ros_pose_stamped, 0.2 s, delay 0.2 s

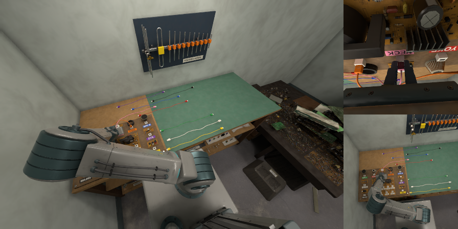R 512 326 44, 61 2 -79, -3 100 0, 14. Base. Camera -6 123 746, 58 -23 -78, -37 -93 0
pose: {position: {x: 0.5119, y: 0.3260, z: 0.0442}, orientation: {x: -0.013, y: 0.947, z: 0.005, w: 0.322}}
gripper: {position: 0.0137}
base: {forward: 0.0000, left: 0.0000, turn_left: 0.000}

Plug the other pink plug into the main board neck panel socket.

pose: {position: {x: 0.5111, y: 0.3256, z: 0.0462}, orientation: {x: -0.013, y: 0.947, z: 0.005, w: 0.322}}
gripper: {position: 0.0229}
